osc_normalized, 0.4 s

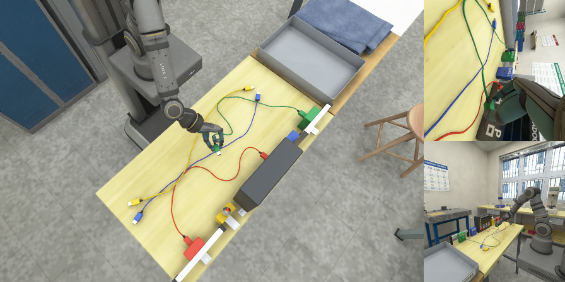R 505 -90 899, 58 -29 -76, 45 89 0, 6, tips 13 26 104, 13 52 105, 6 38 53. Base. Camera 682 -330 1695, -24 29 -93, 73 68 2

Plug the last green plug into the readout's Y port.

[0.365, 0.252, -0.133, -0.002, 0.003, 0.493, 1.00, 0.000, 0.000, 0.000, 0.000, 0.000, 0.000, 0.000, 0.000, 0.000, 0.000, 0.000, 0.000]
